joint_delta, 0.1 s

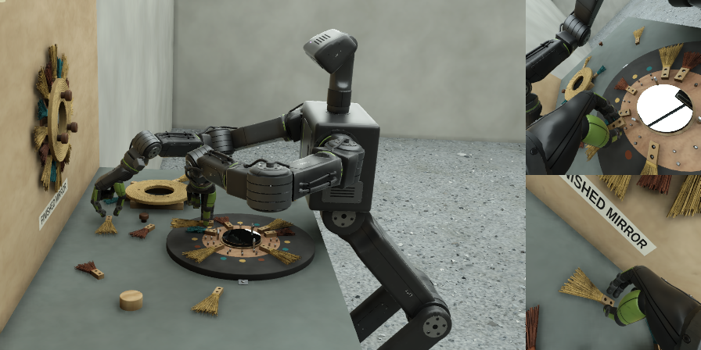R joints 70 12 -64 68 37 -74 46, 644 -33 873, 0 0 -100, 100 8 0, 20, tips 15 29 124, 24 64 125, 6 64 125, -10 40 66, -21 39 60. L joints 95 55 -98 120 109 -52 -33, 367 112 914, 0 0 -100, 1 100 0, 11, tips 14 -34 124, 23 -60 125, 7 -60 125, -10 -43 56, -22 -42 51. Torso joints 365. Base. Camera 357 1741 1580, -8 -95 -31, -100 6 6

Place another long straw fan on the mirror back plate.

R500500500500500500500501t499501500i500499500r500500499l500500500 L475500489507473522501489t502484495i499508497m499509496r500500500l501501501 B500500500
